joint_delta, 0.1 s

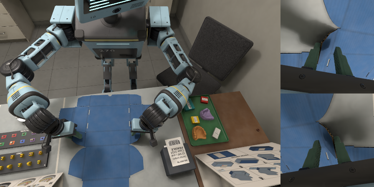R joints 118 35 -82 77 99 -83 41, 615 -173 872, 0 31 -95, 2 -95 -31, 29. L joints 109 27 -67 79 86 -91 50, 608 115 870, 1 -30 -95, 2 -95 30, 30. Torso joints 330. Base. Camera 848 93 1607, -54 6 -84, 5 100 4

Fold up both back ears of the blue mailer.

R522468498496492477533493 L526461493479493476523492 B500500500
